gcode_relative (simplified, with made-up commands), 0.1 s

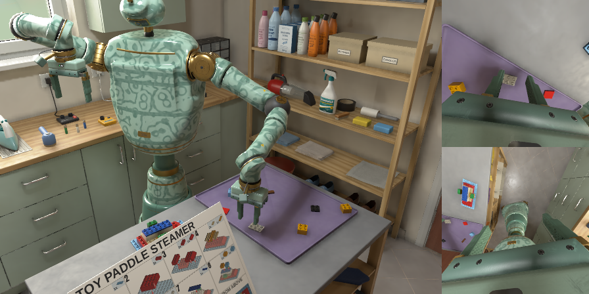R 403 -84 446, 0 0 -100, 0 -100 0, 110. L 365 510 76, 0 -1 -100, -16 -99 1, 46. Base. Camera 1313 773 838, -83 -31 -45, -35 94 -1

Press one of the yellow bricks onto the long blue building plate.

T2 G91 G1 X-11.5 Y24.1 Z-1.6 A0.2 B-0.1 C2.2 S45.7
